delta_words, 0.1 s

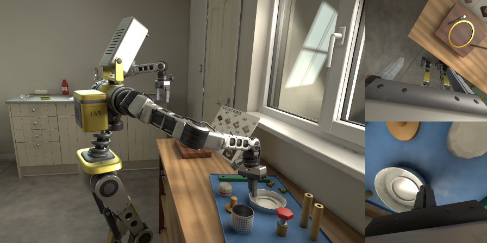R 310 521 876, 11 98 -16, -58 19 79, 3. L -126 232 1507, 0 100 0, 57 0 -82, 110. Base. Camera 546, 1 24 97, 100 -3 0

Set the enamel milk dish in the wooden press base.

R up 8 away 1 tipaway 0 close 3 L right 0 B500500500
